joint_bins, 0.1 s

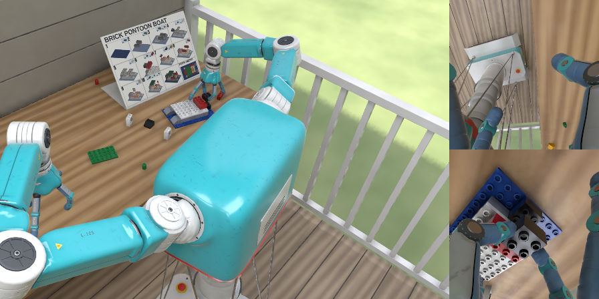R joints 39 92 -52 91 -80 69 36, 408 -549 72, 4 10 -99, -88 48 1, 25, tips 0 -19 122, 80 0 120, 0 19 122, -80 0 120. L joints 114 95 -89 128 -62 91 83, 331 331 301, 1 0 -100, 87 49 0, 73, tips 0 43 123, 94 0 111, 0 -43 123, -93 0 111. Torso joints 392. Base. Camera -287 727 1134, 30 -66 -68, -86 -50 10

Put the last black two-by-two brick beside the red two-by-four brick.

127 126 127 126 127 126 128 20 128 128 128 128 128 128 128 128 128 128 128 128 128 128 128 128 128 128 128 147 128 128 128 128 128 128 128 128 128 128 128 128 128 128 128 128
